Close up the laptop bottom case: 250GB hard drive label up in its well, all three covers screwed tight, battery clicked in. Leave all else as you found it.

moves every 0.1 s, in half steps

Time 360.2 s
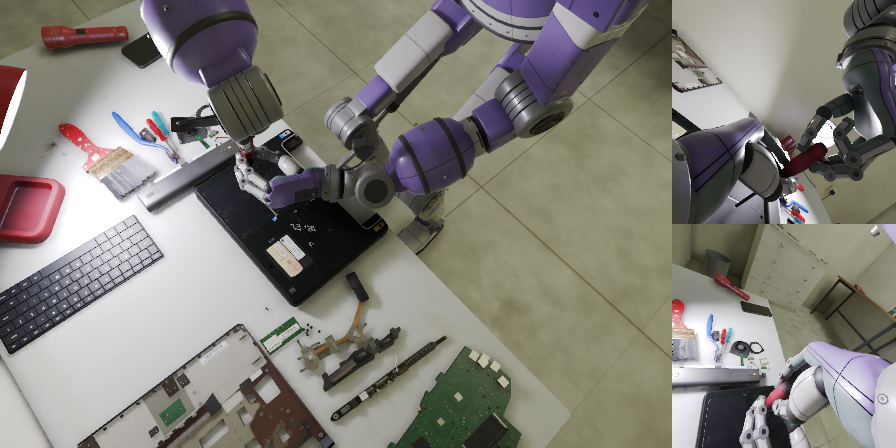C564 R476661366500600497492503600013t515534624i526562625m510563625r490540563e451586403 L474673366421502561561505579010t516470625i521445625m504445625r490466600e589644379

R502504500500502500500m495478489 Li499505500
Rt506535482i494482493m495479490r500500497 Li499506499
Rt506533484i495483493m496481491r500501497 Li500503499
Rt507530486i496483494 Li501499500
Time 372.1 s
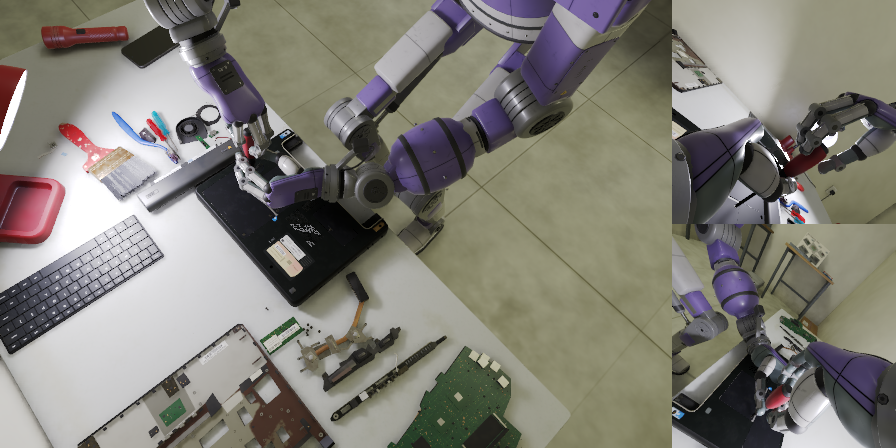C564 R475659368499600496574498432040t516519624i523574625m506574625r490540566e446595455 L474673366421502561561505579009t516470624i521446626m504445625r490465599e589644379

R500498496502390502500
R500498498502386504500
R502498498502384504500e503498392
R502498498502380504500
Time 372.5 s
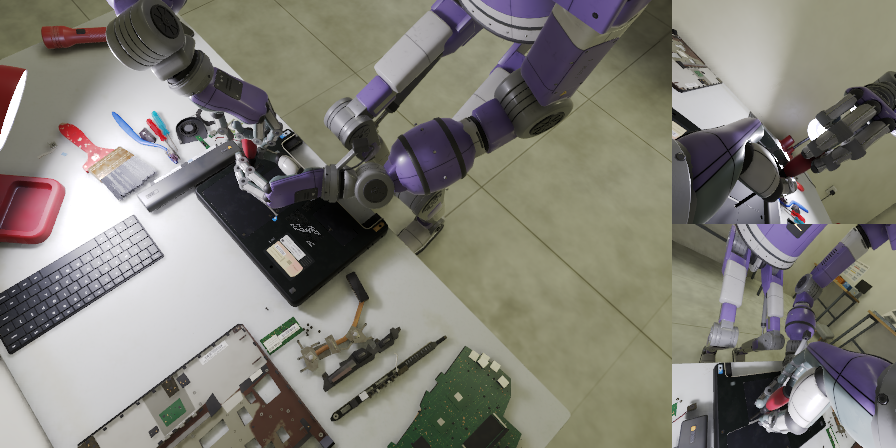C564 R475659368500600495600500497040t516519624i523574625m506574625r490540566e445596435 L474673366421502561561505579009t516470624i521446626m504445625r490465599e589644379

R500498498501380506500e511482391
R500500498501384506500
R500498498503382506500e519476409
R502500498503384506500e520472422
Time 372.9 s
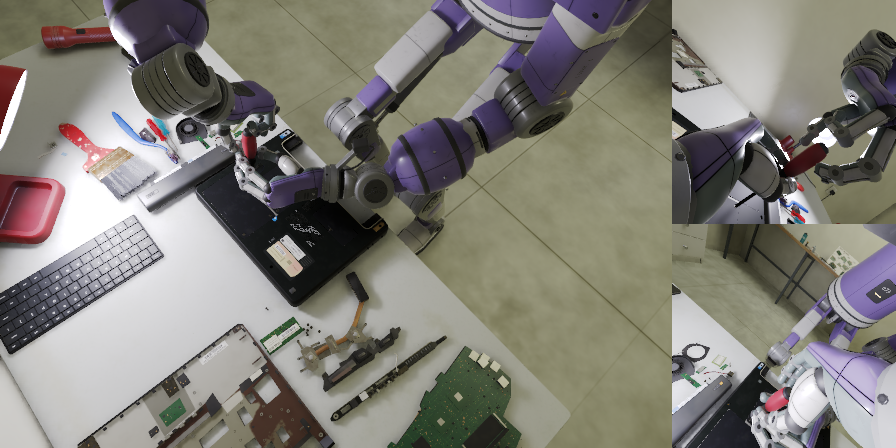C564 R476659367501600496559503581040t516519624i523574625m506574625r490540566e448592415 L474673366421502561561505579009t516470624i521446626m504445625r490465599e589644379

R502500498501384508500e517458431
R502500500501384506500e515442435
R500498500502412504500
R500498500502450502500e506476477
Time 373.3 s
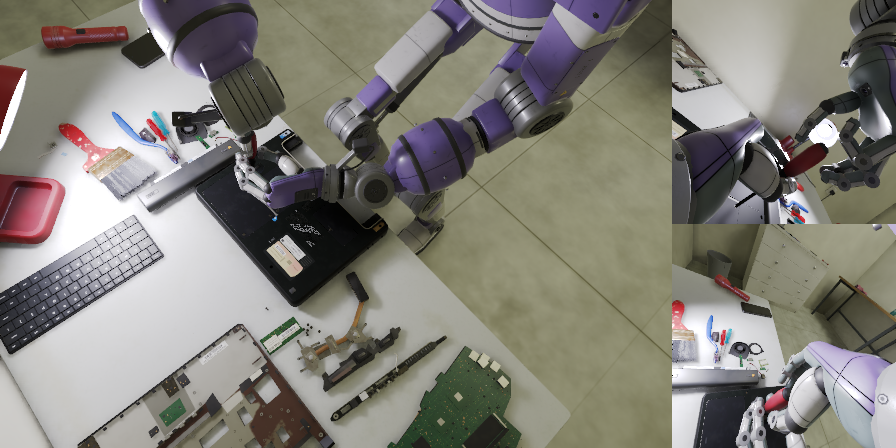C564 R476659367500600496486504599040t516519624i523574625m506574625r490540566e451583403 L474673366421502561561505579009t516470624i521446626m504445625r490465599e589644379

R500500500500478502500
hold
hold
R502500496t499501500i500499500m500499500
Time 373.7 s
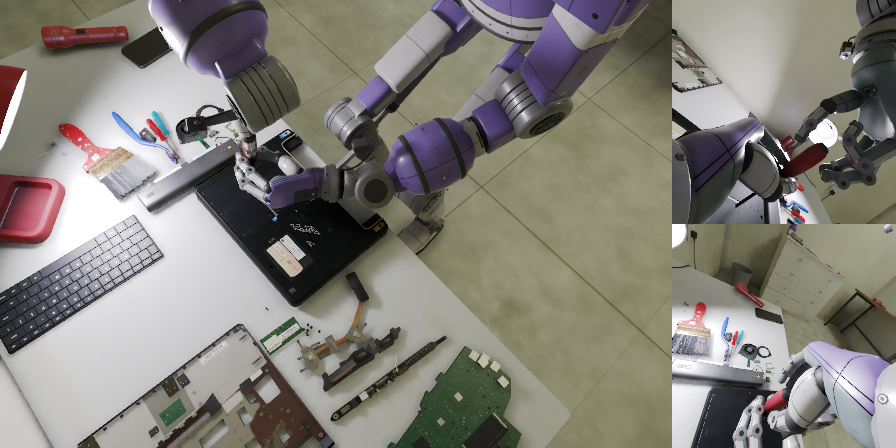C564 R476659367499600496476503597040t516519624i523574625m506574625r490540566e451581401 L474673366421502561561505579009t516470624i521446626m504445625r490465599e589644379

R505500494500502500500t499507500i500493500m500493500
R505502492t500512500i500488500m500488500
R503504494500502500500t500511500i500488500m500488500
R502506496t500509500i500494500m500495500
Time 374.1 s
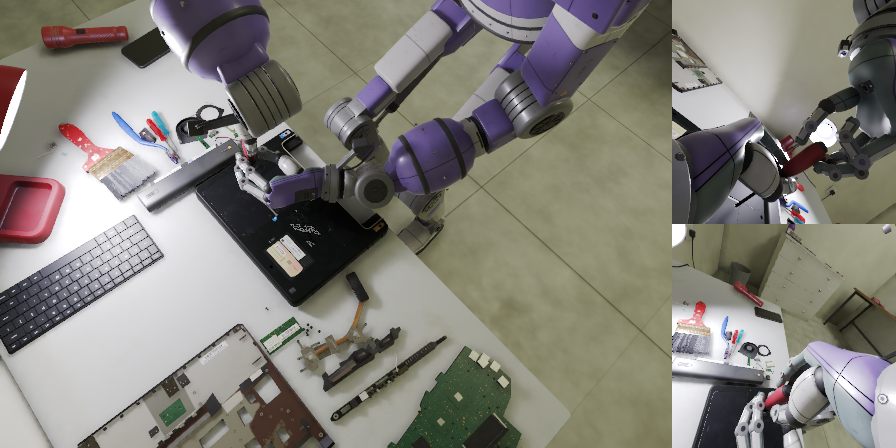C564 R477659366499600496477503597019t515529624i524564626m506564625r490540566e452582400 L474673366421502561561505579009t516470624i521446626m504445625r490465599e589644379

Rt500503500i500495500m500495500
R500504500t501506498i499495498m500496498r500500499 Lr500500501
R500506500500502500500t503522491i498487495m499488494r500500497
R500508500t505537482i497481492m499483491 Lr501500502
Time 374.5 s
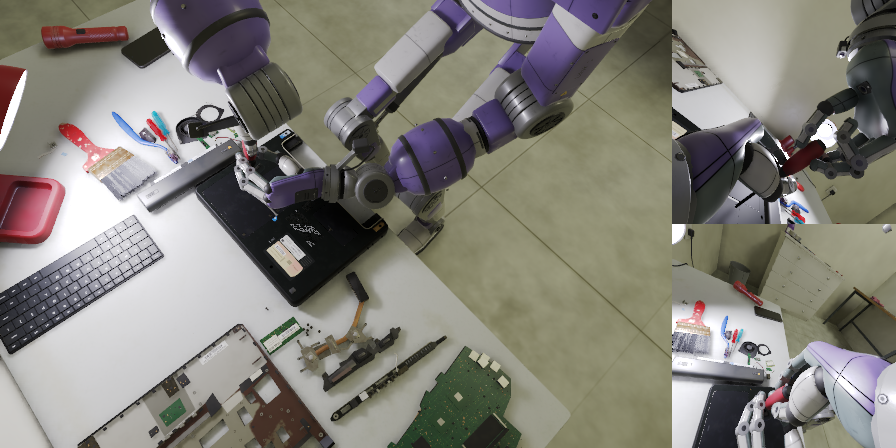C564 R477660366499600496478503597014t515531624i524561625m506560624r490540565e452583400 L474673366421502561561505579009t516470624i521446626m504445625r490466599e589644379

Rt506539480i497480492m499483491r500500497
R500506500t506539480i496478491m499481491r500500497 Lr501499501
R500506500500502500500t506538480 Lr500499500
Rt506537481i495477490m502484492r500500497 Lr499499499
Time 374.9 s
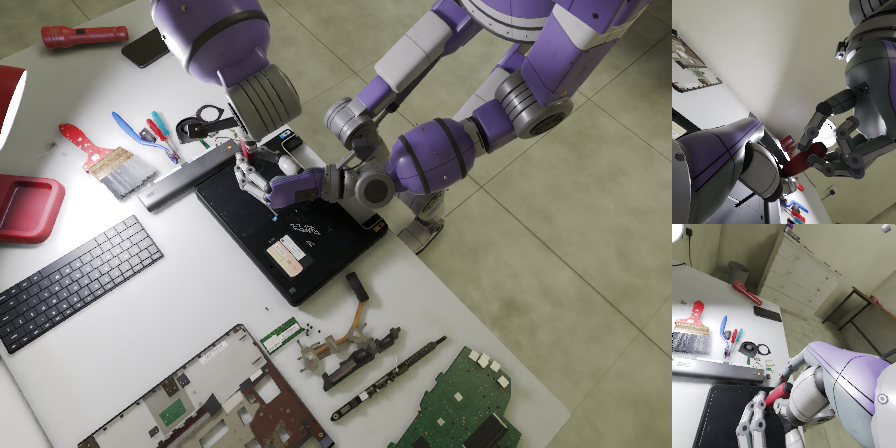C564 R477660366499600497479503598004t515537622i526564626m502550620r490540561e452583400 L474673366421502561561505579009t516470624i521446626m504445625r491465600e589644379

Rt505529485i495476490m503498499r500501497
Rt504523490i493478492m503504503
Rt504515493i489481493m502509505r500501497 Lr500501500
Rt503508497i490483494m501511506
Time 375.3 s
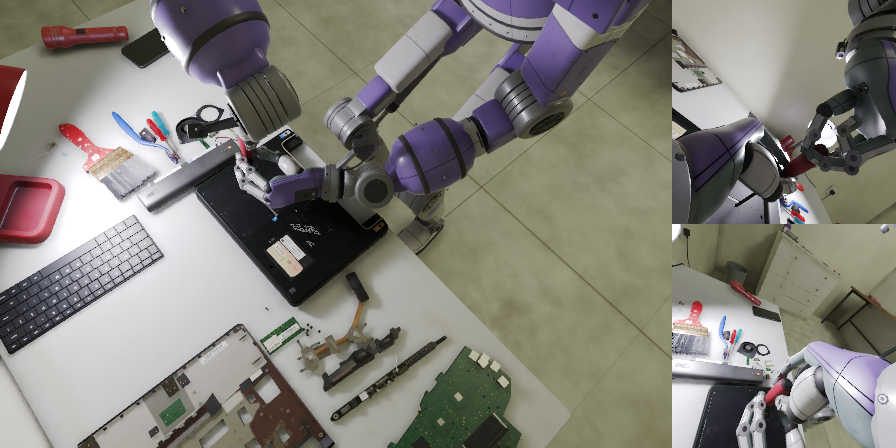C564 R477660366498600497479503598002t515540622i529566626m505548620r490541558e452583400 L474673366421502561561505579009t516470624i521446626m504445625r490465599e589644379

Rt502502499i493484495m501514506r500501498
R500500500500500500500t501500500i495486496
Rr500502499
Rm501510504
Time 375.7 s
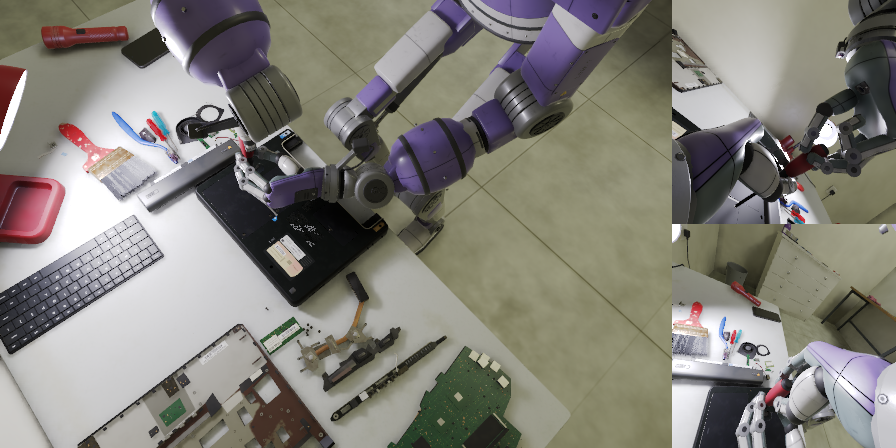C564 R477660366498600497479502598007t516538622i526568627m505552622r490543556e452583400 L474673366421502561561505579009t516470625i521446626m504445625r491466599e589644379

Rm501509504
Rt501502500i497487497m501507504
R500502500t500501500i499495499m500503502
R502504498498498498500t500500499i500501500m500501500
Rt500499500i500501500 Li501501499
R500504500t500498500i499502500m500503500
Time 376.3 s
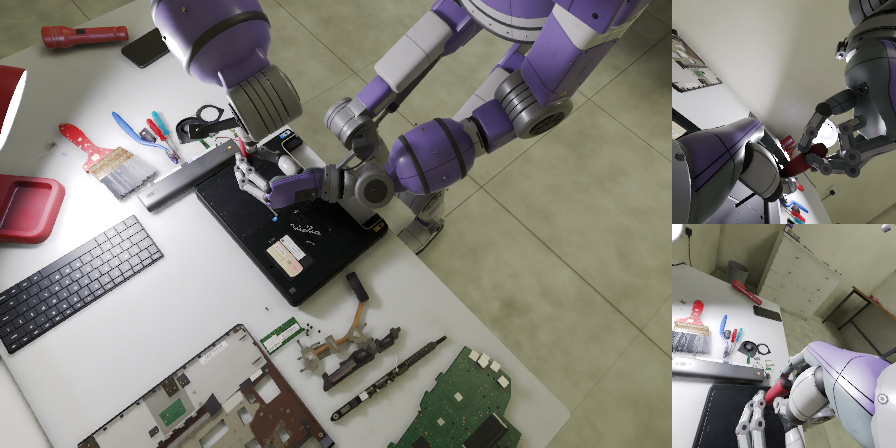C564 R477661366499600496478503598009t516537622i526570627m505552622r490544555e452583400 L474673366421502561561505579009t516470625i521445626m504445625r491466599e589644379

R498502500500498500500t500497500m500504500
Rt500495500i499504499m500507501r500499501 Li500501499
R500500500500498500500t499487502i499507499m500519503r500498505
R500500500500498500500t499488502i498506498m501522503r500497506 Li499501500
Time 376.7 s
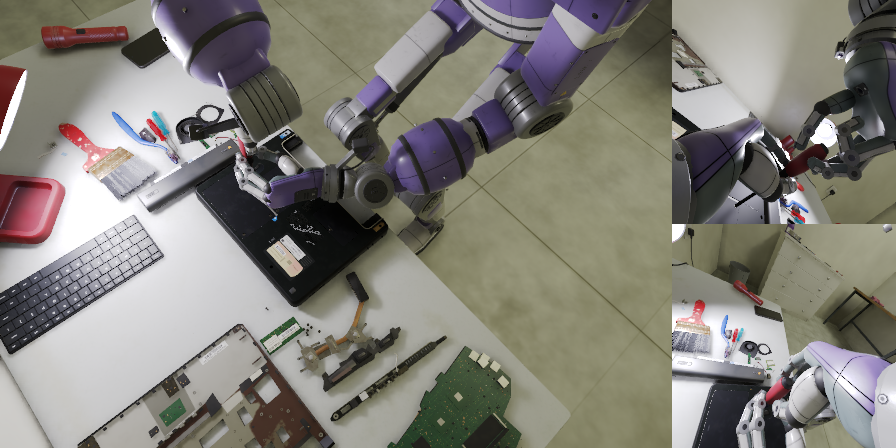C564 R477661366499600496477503597017t516533622i525573626m505557622r490543556e452583400 L474673366421502561561505579009t516470625i522446625m504445625r491466599e589644379

R496494502t499490501i499502499m501520502r500498507 Li498501501
R492486501i499497499m501506501r500499505
R492488501i500496500m500498500r500500504 Li500500501
Rm500495500 Li501500500
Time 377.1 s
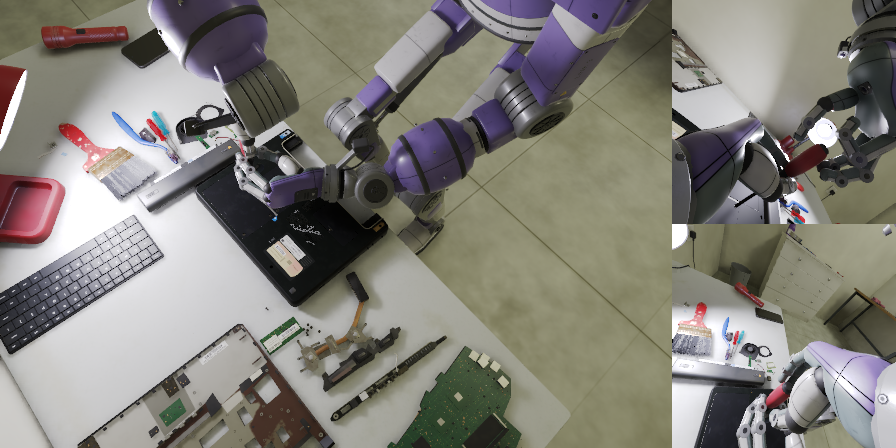C564 R476659366499600496477503597040t515521624i524575625m506578625r490540564e451582401 L474673366421502561561505579009t516470625i520446626m504445625r491466599e589644379

hold
Rr500500501
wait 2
Rt500503500i500496500m500496500
R498500502t500508500i500491500m500491500
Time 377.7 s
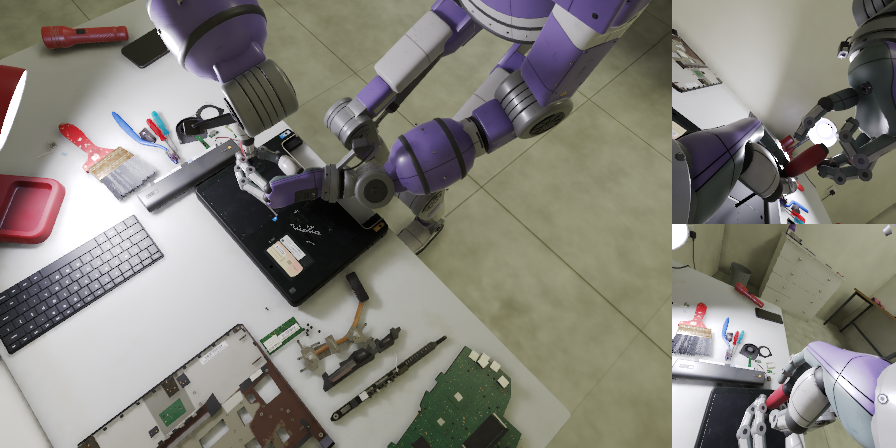C564 R475659366499600496477503597036t515521624i524572625m506573625r490540566e451582401 L474673366421502561561505579009t516470625i521446626m504445625r491466599e589644379

R498502502t500510500i500489500m500489500
R498504500500502500500t500510500i500490500m500489500
R498506500t500507500i500495500m500496500
Rt500498500i499500500m500501500
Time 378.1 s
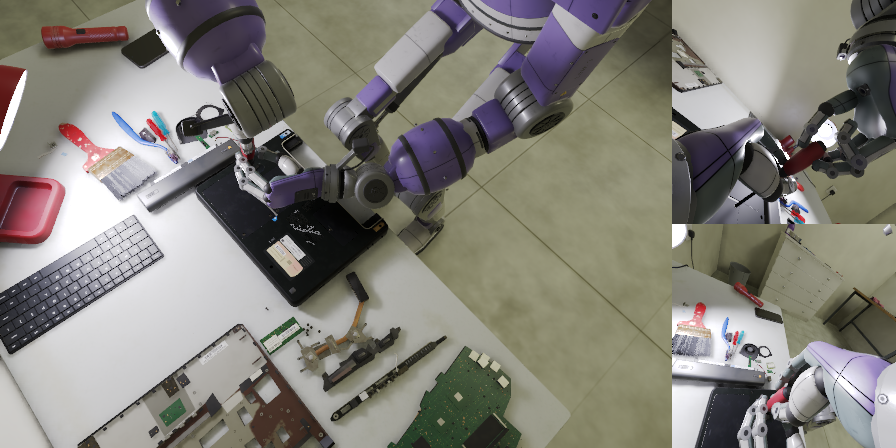C564 R475660366499600497477503597016t515530624i524561625m506562625r490540566e451582401 L474673366421502561561505579009t516470625i521446626m504445625r491466599e589644379

R500506500t501513496i498494498m500493497r500500499
R500506500t503529488i497486495m499485493r500500497
R500506500500502500500t505539480i497481492m499480490
R500506500r500500497
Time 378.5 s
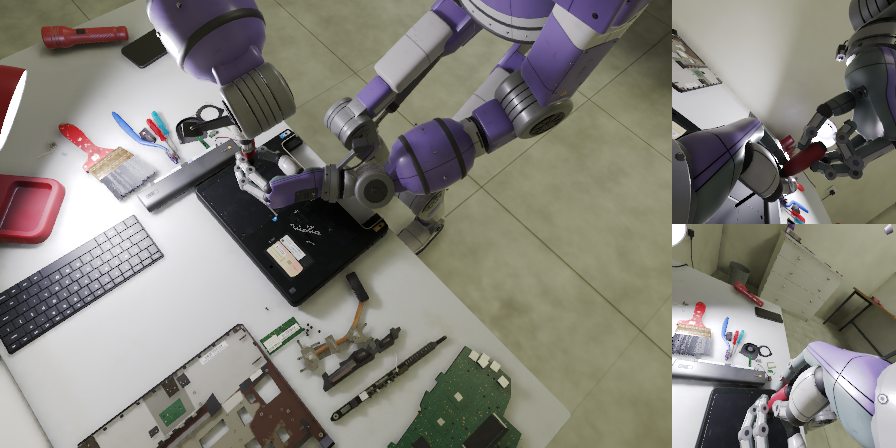C564 R475660366499600497478503597012t515533623i523559625m506562625r490540564e451583401 L474673366421502561561505579009t516470625i521446626m504445625r491466599e589644379

Rt505537480i498480491m499479489r500500497
R502504500
Rt504536481i496482492r500500497
R502504500500502500500t503530485i495498499m502479491
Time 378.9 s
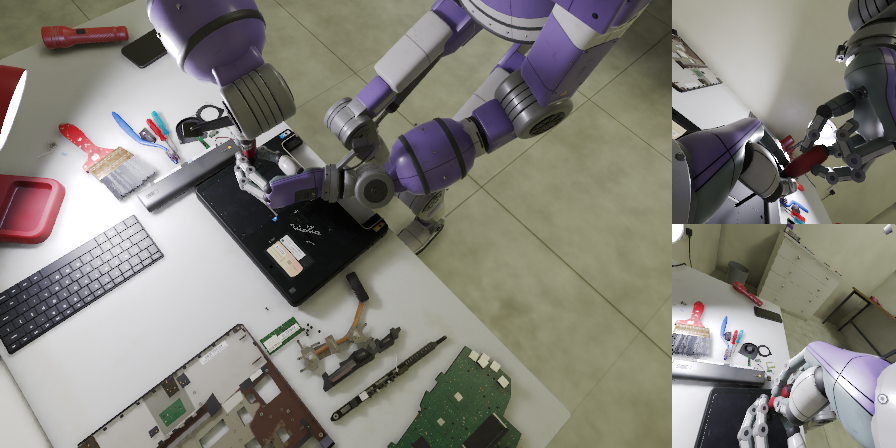C564 R475661366499600497478503598003t516538622i525547621m503564625r490540560e452583401 L474673366421502561561505579010t516470625i521446626m504445625r491466599e589644379

Rt502526488i496502501m503480492r500501497
Rt502522490m501480492r500501497 Lt500499499
Rt504518492i499502501m498479491
R500504498498500500500t505515494i500504502m499480492r500501498 Lt501498500
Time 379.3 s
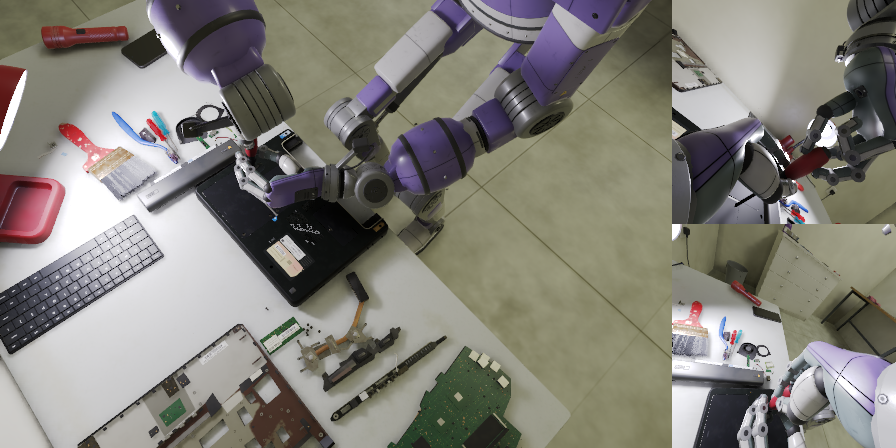C564 R475661367499600497479502598004t513539622i522550622m504567627r490541557e452583401 L474673366421502561561505579011t516472624i521446626m504445625r491466599e589644379

R500500500500500500500t504513495m501481492
Ri500504502r500502499 Lt501497501
hold
Ri501505502
R500500500500500500500
Lt500497500
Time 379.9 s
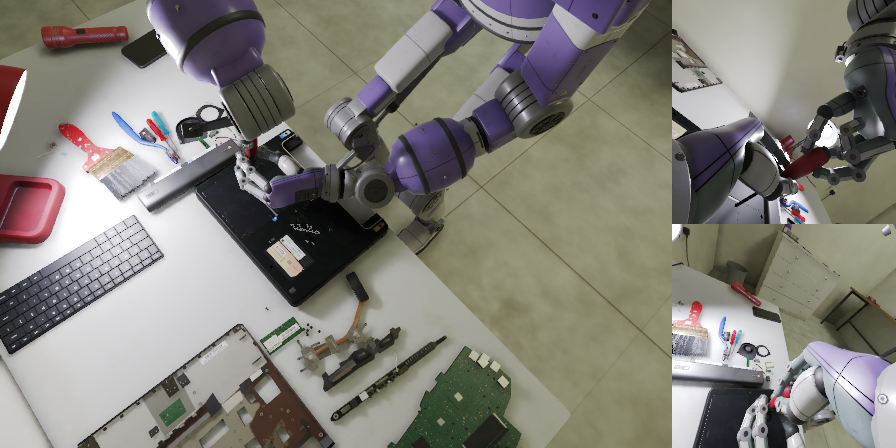C564 R475660367499600498479502598005t514539622i522550622m505567626r490544555e452583401 L474673366421502561561505579011t516472626i521446626m504445625r491466599e589644379

Rm500480491 Lt500498500
Lt500498499
Rt502512496m500481492 Lt500499499
R500502500t501506498i500502501m501491497 Lt500499498
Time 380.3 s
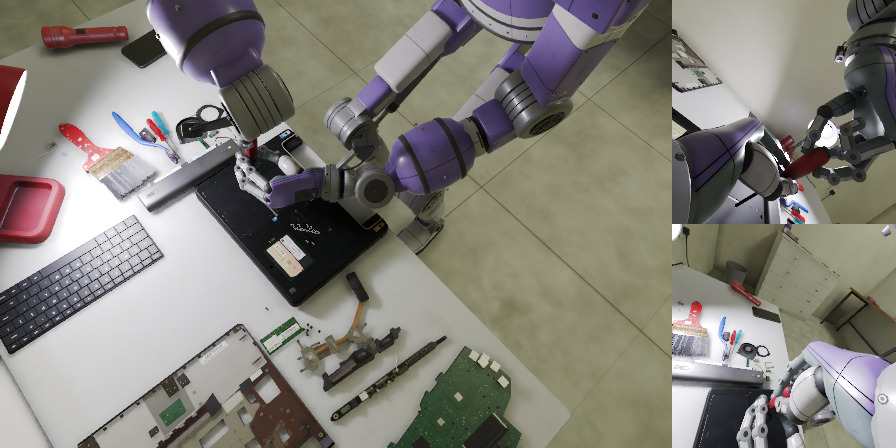C564 R475660367500600498479502598005t515539622i523550622m505567626r490544555e452583401 L474673366421502561561505579012t516472626i521446626m504445625r491466599e589644379

R500504498498498500500t500500499i500501500m501500500 Lt500499498
Rt500499500m500501500 Lt500498498
R500504500498498500500t500499500i500503501m500501500 Lt500497499
Rt500498500i501504501m500501500 Lt500496500
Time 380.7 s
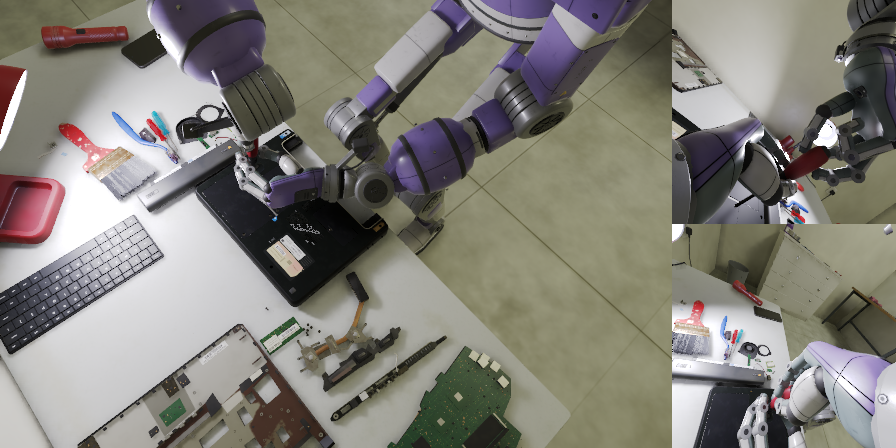C564 R475661366500600497478503598008t514537622i522550622m505569627r490544555e452583401 L474673366421502561561505579011t516472624i521446626m504445625r491466599e589644379

R500502500500498500500t500497500i501505501m500503500 Lt500496501
Rt501488501i502518502m500508499r500498504 Lt501492500
R500500500500498500500t501486502i501524503m501507499r500497506 Lt501491500
R504494502i500525502m501503499r500498507 Lt501494500
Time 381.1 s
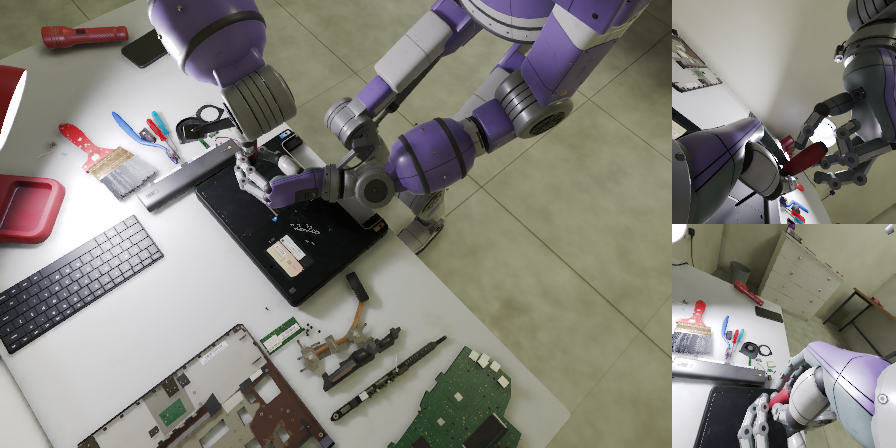C564 R475661366500600497477503597030t515527623i524567624m505576626r490542559e452583401 L474673366421502561561505579006t517466625i521446626m504445625r491466599e589644379

R508486505t500494501i499509501m501498499r500499506 Lt500501501r500499500
R508486505i500499500r500499504 Lt499509501i500500499
Rm500498500r500500503 Lt498515501i500499499
Ri500497500m500499500 Lt499506499i500500499
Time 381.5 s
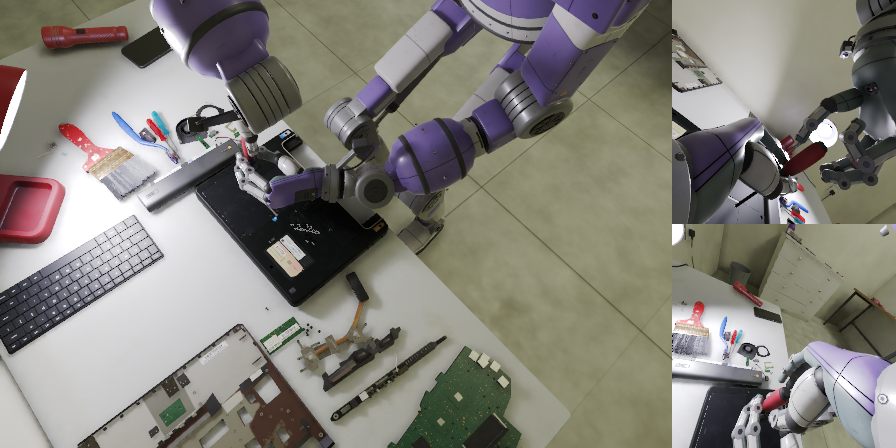C564 R477659367500600496477503597039t515521624i524575625m506574625r490540565e451582401 L474673366421502561561505579009t516470626i521446625m504445625r491465599e589644379

Rr500500501 Lt500498499
Lt501494499i500500501r500501500
hold
hold
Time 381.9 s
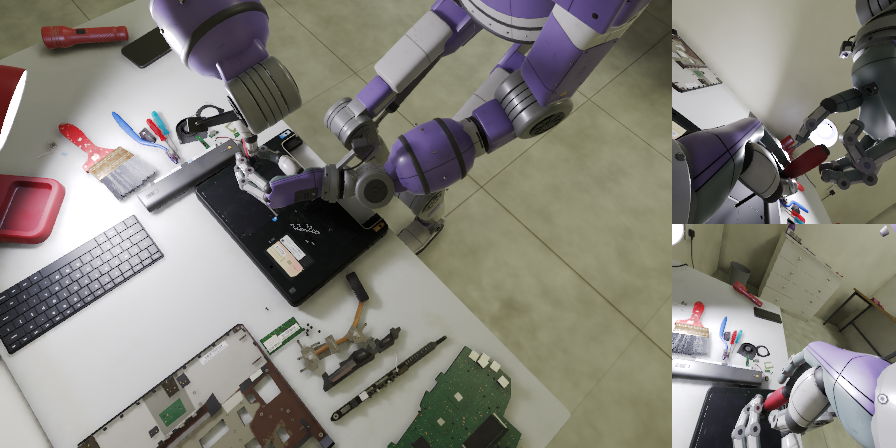C564 R477659367500600497477503597038t515520624i524573625m506574625r490540566e451582401 L474673366421502561561505579011t516471625i521445626m504445625r491466599e589644379

hold
R502500500t500502500i500498500m500497500 Lt500499500
R506502501t500508500i500492500m500491500
R506504501t500511500i500489500m500488500
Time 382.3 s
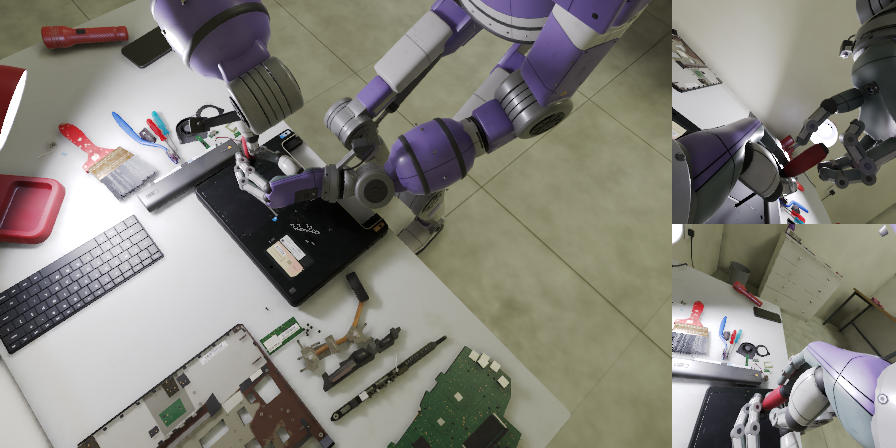C564 R477659367500600497477503597028t515525624i524568625m506568625r490540566e451583401 L474673366421502561561505579010t516470625i521445626m504445625r491466599e589644379

R504504500t500511500i500489500m500489500
R502504500500502500500t500503500i500495500m500495500
R502504500t500498500i500499500m500499500
R500506498t502514495i499493497m500494497r500500499
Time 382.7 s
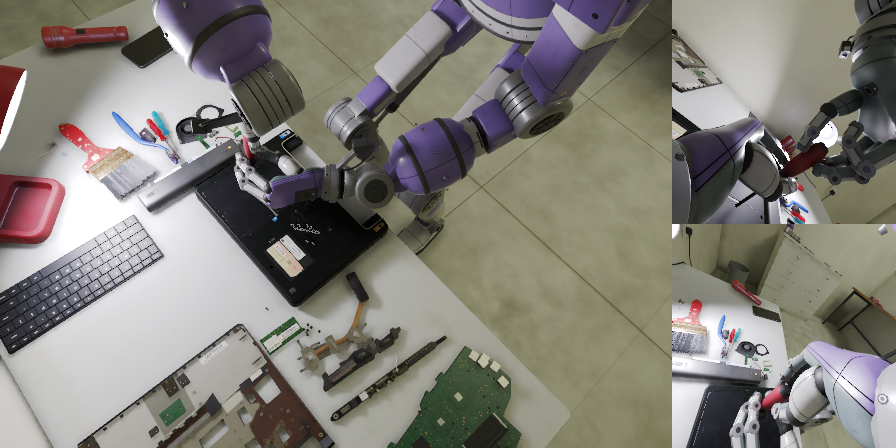C564 R478660367500600497477503597017t515530624i524563626m506561625r490540566e452583401 L474673366421502561561505579010t516470625i521445626m504445625r491466599e589644379

Rt504530487i498485494m499486493r500500497 Lr500499500
R500504500500502500500t506540479i497479491m499482489
R500504500t505537481i496478491m499485492r500500497
R500504500t504533484i495479492m498486493r500500497
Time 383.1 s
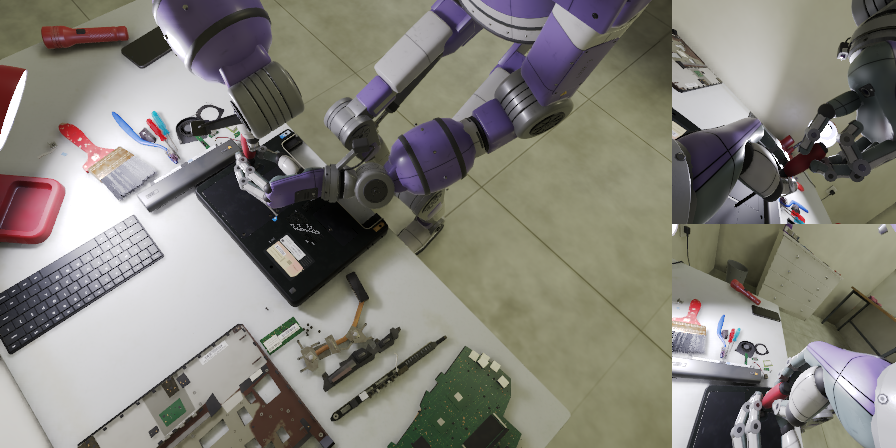C564 R478661367500600497478503598010t516534623i526562625m508557623r490540563e452584401 L474673366421502561561505579010t516470625i521445626m504445625r491465599e589644379

Rt504536482i494478491m497484492
Rt505534483m498485492r500500497
R500504500498502500500t505531486i496480492m499487494
Rt504527489i496483494m499489495r500501497
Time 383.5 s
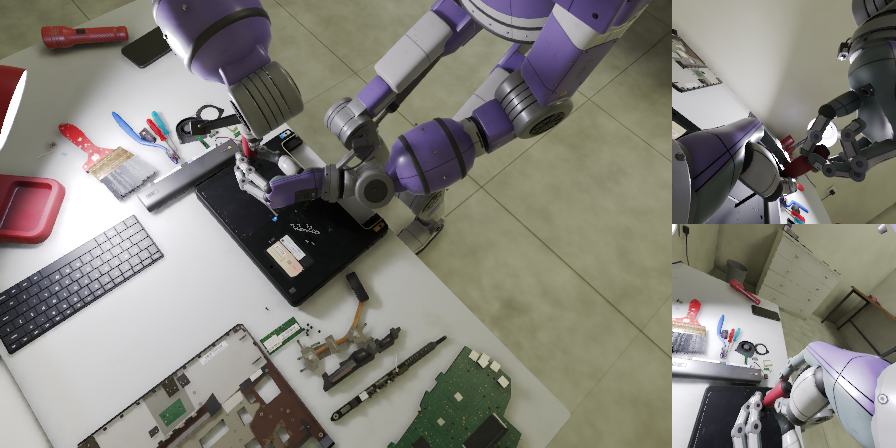C564 R478661367499600496479503598003t514537622i525564626m505547619r490540559e452584401 L474673366421502561561505579010t516470625i521445626m504445625r491465599e589644379

Rt504521491i496483494m502504502 Lt500500499
Rt503517494i497484495m501507504r500501498 Lt500499499
Rt502512495i497485495m501508504r500501498
R500500500500500500500t502509497i497486496m501508504 Lt500500499
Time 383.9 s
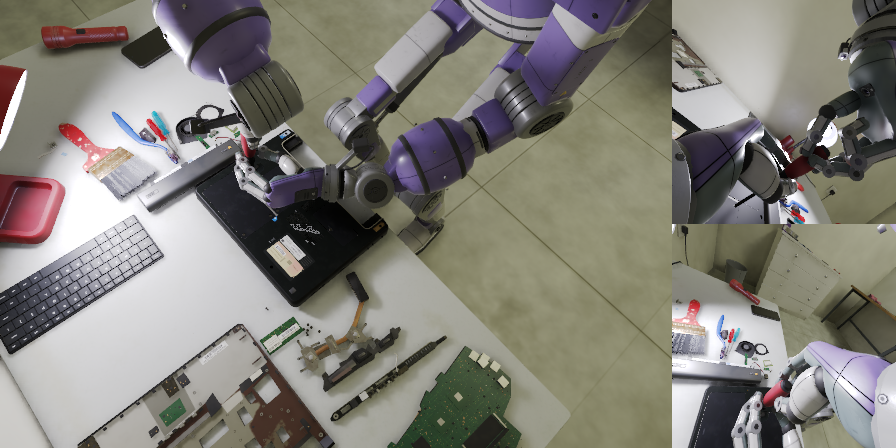C564 R478660367499600496479503598005t515538622i525566626m506550621r490542556e452584401 L474673366421502561561505579010t516471624i521445626m504445625r491465599e589644379

Rr500501499 Lt500500501
Lt500500501
Ri496485495r500501500 Lt500498501
R500500500500500500500 Lt500499500
Lt500498499
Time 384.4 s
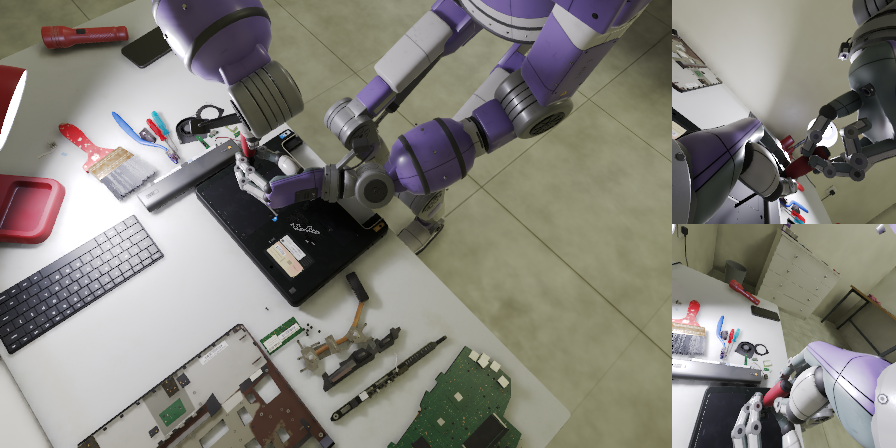C564 R478660367499600497479503598006t515537623i525566626m506551621r490543556e452584401 L474673366421502561561505579011t516471625i521445626m504445625r491465599e589644379

Ri497484495
Lt500499499
Ri497485496
R500502500t501504499i498493499m500503502 Lt500501500
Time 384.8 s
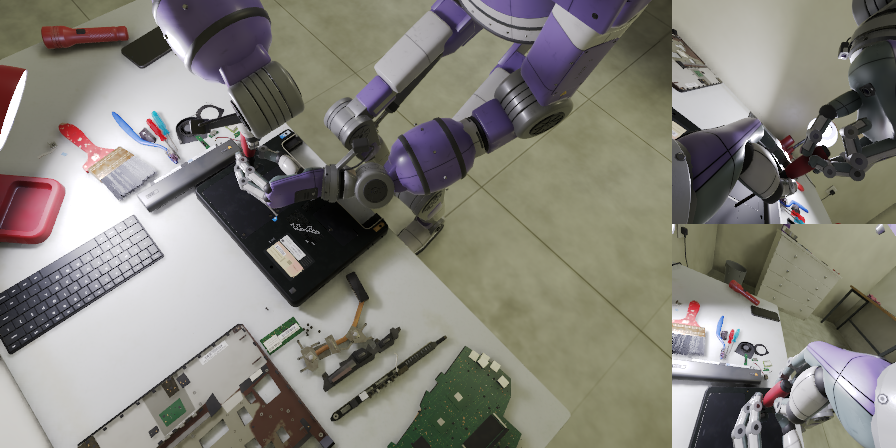C564 R478660367498600497480503598006t515537623i525566626m506551621r490543556e452584401 L474673366421502561561505579011t516471624i521445626m504445625r491465599e589644379

R502504500500498498500t500499500i499500500m500500499 Lt500501501
R502506500i499501500m500501500
R500504498498498500500t500498500i500501499m500503500 Lt500499501
R500502500498498500500t500498500i500502499m500504501 Lt500498500
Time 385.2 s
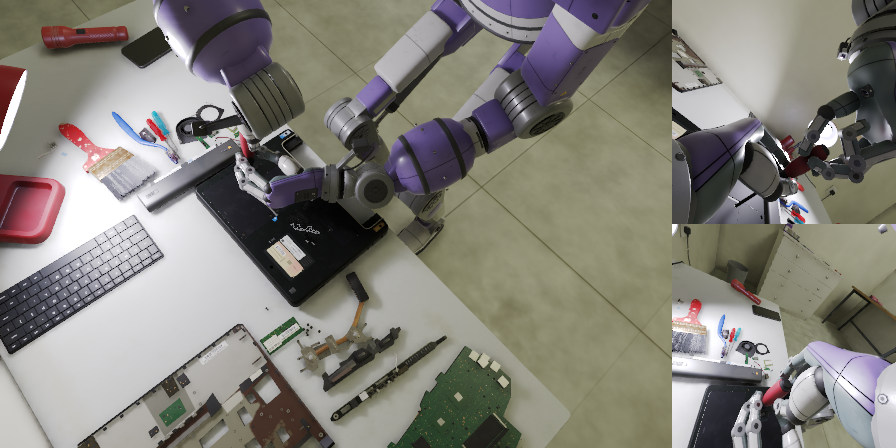C564 R478661367499600497478503598009t515536623i525568626m506551621r490543556e452584401 L474673366421502561561505579012t516472625i521445626m504445625r491465599e589644379

R500500500500498500500t500497500i500503500m500504501 Lt500498499
R500500500500498500500t500490501i499507500m500515503r500498504
R500500500500498500500t500488501m501517503r500497506
R496496500t500489501i499502499m501514502r500497507
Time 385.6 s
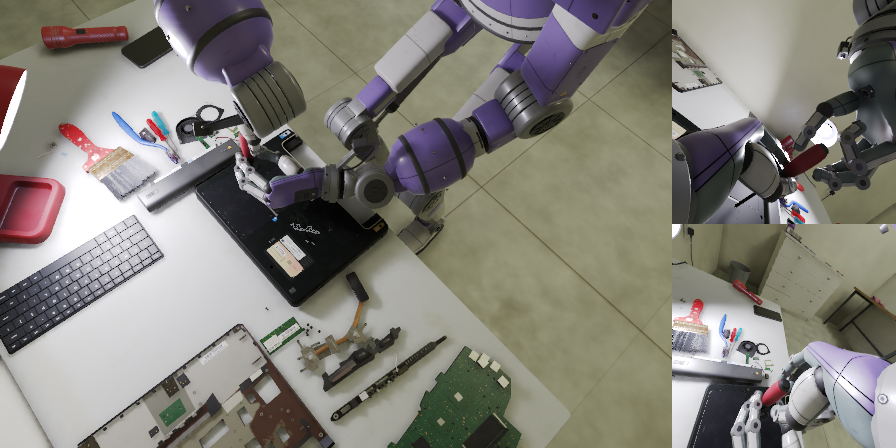C564 R478661367499600496477503597028t515527624i524574626m506565624r490541559e452584401 L474673366421502561561505579010t516470624i521445626m504445625r491465599e589644379

R492488501m500507501r500499506e496482500
R492486501m500503501e496478500
Ri500499500
Rm500501500r500500501
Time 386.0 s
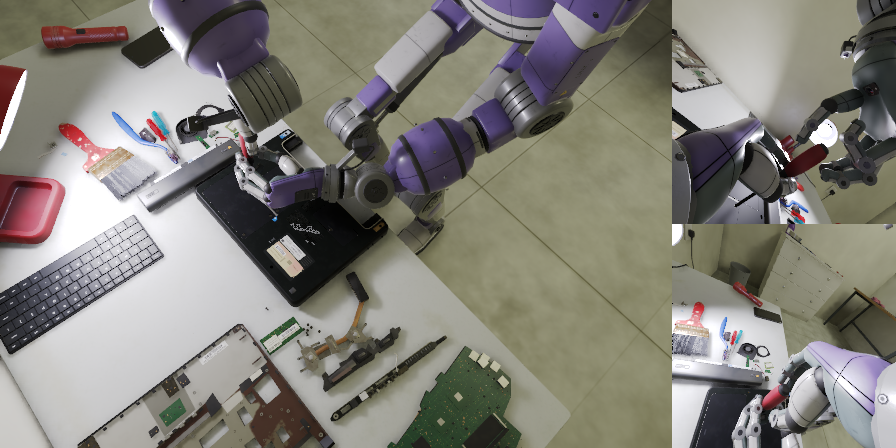C564 R477659367499600496477503597037t515521624i524573625m506573625r490540565e451581401 L474673366421502561561505579010t516470624i521445626m504445625r491465599e589644379

Rt500499500m500501500
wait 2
R494500497t500503500i500497500m500497500
R490502495t500509500i500492500m500491500
R490504495t500511500i500488500m500488500
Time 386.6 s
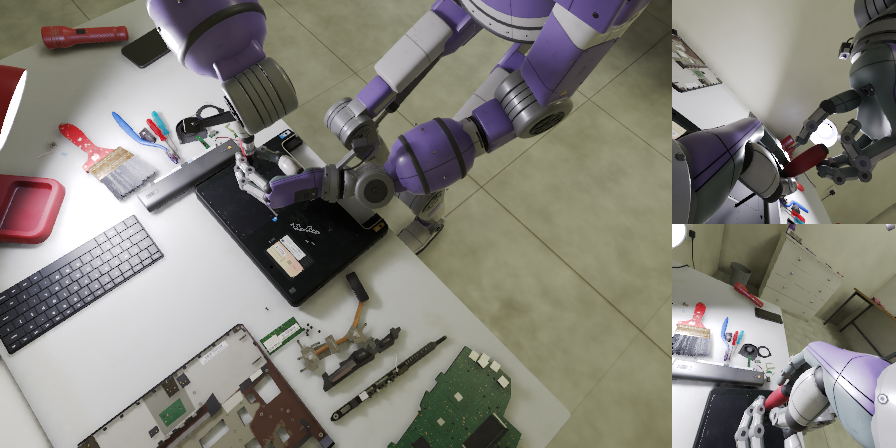C564 R475659367499600496477503597027t515526624i524568625m506567625r490540566e451581401 L474673366421502561561505579010t516470624i521445626m504445625r491465599e589644379

R494504497500502500500t500510500i500489500m500489500
R498504498t501504499i499498499m500498499
R498506500t502517494i498494497m500493496r500501498 Li500501499
R500506500t504532486i497487494m499486492r500500497 Li500502499
